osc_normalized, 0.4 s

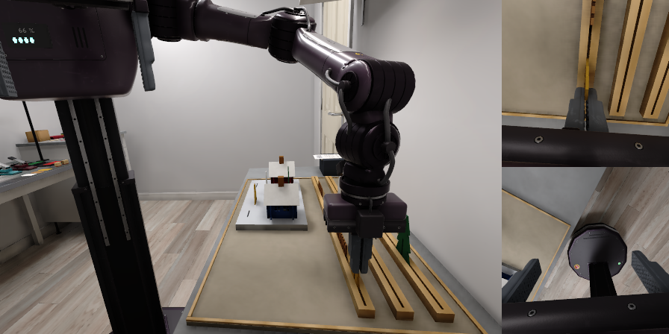R 439 69 378, 0 0 -100, 0 -100 0, 110. L 503 405 69, 0 0 -100, 56 83 0, 2. Base. Camera 739 104 349, -87 41 -27, 45 89 -7

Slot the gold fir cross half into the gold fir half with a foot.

[-0.002, 0.000, 0.001, 0.000, 0.000, 0.000, -1.00, -0.256, 0.002, 0.459, -0.013, 0.001, -0.200, 1.00, 0.000, 0.000, 0.000]
